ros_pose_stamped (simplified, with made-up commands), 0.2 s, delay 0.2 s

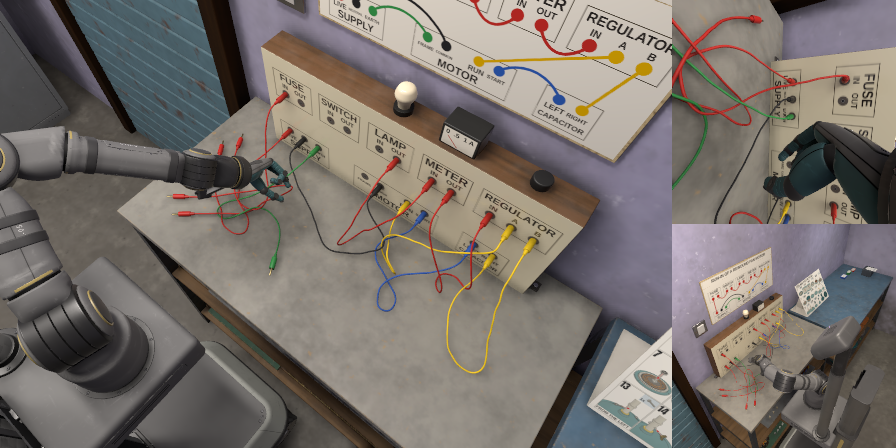R 516 -2 913, 20 -60 -77, 94 34 -3, 15, tips 13 20 105, 12 59 105, 6 36 63. Base. Camera 144 -451 1739, 39 32 -86, 62 -78 0
pose: {position: {x: 0.5157, y: -0.0018, z: 0.9133}, orientation: {x: 0.534, y: 0.775, z: -0.206, w: 0.268}}
gripper: {position: 0.0147}
thumb: {thumb_x: 0.0125, thumb_y: 0.0202, thumb_z: 0.1045}
index: {index_x: 0.0124, index_y: 0.0590, index_z: 0.1053}
middle: {middle_x: 0.0056, middle_y: 0.0360, middle_z: 0.0626}
base: {forward: 0.0000, left: 0.0000, turn_left: 0.000}

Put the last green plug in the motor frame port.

pose: {position: {x: 0.4707, y: -0.0188, z: 0.9082}, orientation: {x: 0.727, y: 0.589, z: -0.277, w: 0.216}}
gripper: {position: 0.0149}
thumb: {thumb_x: 0.0126, thumb_y: 0.0195, thumb_z: 0.1045}
index: {index_x: 0.0124, index_y: 0.0589, index_z: 0.1052}
middle: {middle_x: 0.0056, middle_y: 0.0361, middle_z: 0.0628}
